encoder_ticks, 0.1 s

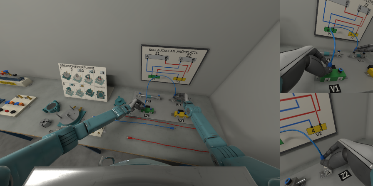R joints 18 18 -10 61 22 -10 65, 598 -299 80, 63 56 -54, 68 -73 4, 0, tips 17 37 124, 17 59 126, 7 45 63. L joints 35 17 -67 66 29 -7 75, 497 -30 74, 3 -80 -60, -100 -1 -4, 0, tips 16 -36 124, 16 -58 125, 7 -45 63. Torso joints 493. Base. Head 0 49. Camera 98 0 688, 66 0 -75, 0 -100 0
2249,2248,1935,2741,2302,1935,2784,0,17,37,124,17,59,126,7,45,63,2441,2244,1281,2794,2382,1970,2903,0,16,-36,124,16,-58,125,7,-45,63,493,0,0,2048,2048,2603

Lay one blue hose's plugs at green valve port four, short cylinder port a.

2255,2246,1926,2719,2306,1943,2782,0,18,64,112,21,30,112,7,45,63,2442,2242,1275,2785,2384,1969,2903,0,20,-63,112,21,-31,113,7,-45,63,493,0,0,2048,2047,2603
